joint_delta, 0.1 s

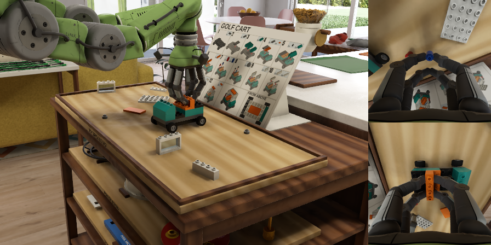R joints -18 15 47 49 123 143 -42, 566 -40 93, 0 0 -100, -100 -7 0, 9, tips 19 -12 145, 18 13 146, -18 13 145, -18 -12 145. L joints -9 37 23 42 135 126 25, 645 106 62, 0 0 -100, 49 87 0, 9, tips 18 12 145, 18 -13 146, -18 -4 146, -18 6 145. Torso joints 755. Base. Camera -14 -950 404, 50 80 -34, 85 -53 1

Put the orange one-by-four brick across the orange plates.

R502502500498502502499491t500499500r500500500 L500500500500500500500491t500473485i500539474m500539468r500462471 B500500500
